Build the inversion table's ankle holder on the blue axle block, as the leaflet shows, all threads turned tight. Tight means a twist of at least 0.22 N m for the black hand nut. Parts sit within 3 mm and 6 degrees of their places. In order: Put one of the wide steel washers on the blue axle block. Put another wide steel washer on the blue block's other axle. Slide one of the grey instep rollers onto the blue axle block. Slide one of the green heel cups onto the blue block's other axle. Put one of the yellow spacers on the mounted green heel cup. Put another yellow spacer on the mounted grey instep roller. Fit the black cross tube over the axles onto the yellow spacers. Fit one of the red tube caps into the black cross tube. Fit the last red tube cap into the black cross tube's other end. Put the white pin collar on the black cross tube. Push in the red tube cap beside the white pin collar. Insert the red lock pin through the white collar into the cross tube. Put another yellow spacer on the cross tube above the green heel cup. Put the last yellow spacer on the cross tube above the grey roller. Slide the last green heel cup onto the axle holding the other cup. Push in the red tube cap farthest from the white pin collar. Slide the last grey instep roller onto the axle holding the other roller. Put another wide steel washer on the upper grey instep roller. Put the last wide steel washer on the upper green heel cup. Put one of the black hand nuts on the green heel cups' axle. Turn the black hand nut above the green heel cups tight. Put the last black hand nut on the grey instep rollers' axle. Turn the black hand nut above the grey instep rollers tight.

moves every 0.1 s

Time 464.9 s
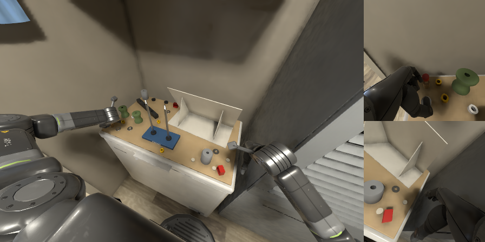C544 R567622316500600500539500592096t515488623i521606624m504606625r487607622l472604602e602612240 L387639390503586550600500493025t516481606i516425608m506456574r490460566l479461559e382562301 E523544

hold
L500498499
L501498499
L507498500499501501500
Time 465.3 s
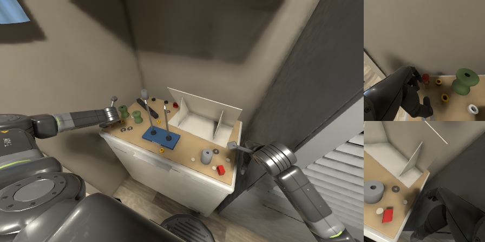C544 R567622316500600500539500592096t515488623i521606624m504606625r487607622l472604602e602612240 L387639390503587550600500493025t516481606i516425608m506456574r490460566l479461559e382562301 E523544

L517499501497504503500
L525500506496508503500
L528503511496512502500
L526507509497515502500
